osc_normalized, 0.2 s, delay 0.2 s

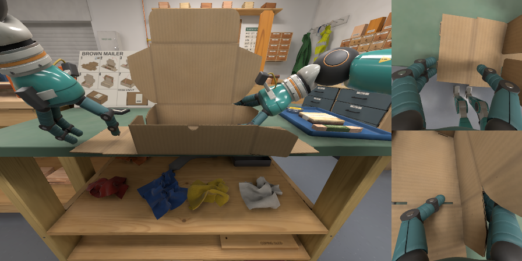R 567 -114 879, 30 73 -61, 92 -6 38, 46, tips 0 -31 145, 12 31 147, -12 31 147. L 473 240 884, 40 -7 -91, 5 -99 10, 78, tips 0 48 146, 12 -46 147, -12 -47 147. Base. Head 0 24. Camera 195 0 1012, 91 0 -41, 0 -100 0

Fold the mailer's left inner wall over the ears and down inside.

[-0.001, 0.000, 0.004, 0.000, 0.000, 0.000, 0.12, 0.000, 0.000, 0.000, 0.000, 0.000, 0.000, 0.000, 0.000, 0.000, -0.116, 0.083, -0.034, -0.178, -0.020, 0.049, 0.09, 0.000, -0.032, 0.000, 0.000, 0.000, 0.000, 0.000, 0.013, 0.000, 0.000, 0.000, 0.000, 0.000, 0.000]
